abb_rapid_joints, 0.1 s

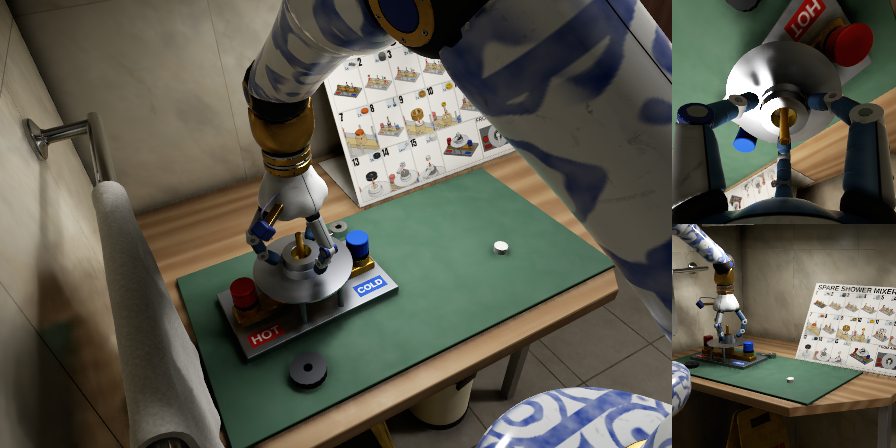R joints -35 41 -29 91 24 53 -16, 556 126 102, 1 0 -100, 97 23 1, 63, tips 0 -40 144, 34 20 143, -34 20 143. Torso joints 526. Camera 76 300 566, 69 -34 -64, -48 -87 -6
MoveAbsJ [-34.6,41.5,-29.5,91.3,24.1,53.3,-16.3], vmax, fine, tool0;
g_MoveTo 63.3;
Set_thumb [0.0,-40.4,143.9];
Set_index [34.1,19.6,143.3];
Set_middle [-33.8,19.9,143.1];
Set_torso [526.4];

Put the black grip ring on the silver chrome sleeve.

MoveAbsJ [-34.6,40.9,-29.7,91.1,23.7,53.9,-16.2], vmax, fine, tool0;
g_MoveTo 64.7;
Set_thumb [0.0,-40.7,143.3];
Set_index [34.9,20.0,143.1];
Set_middle [-34.5,20.4,143.2];
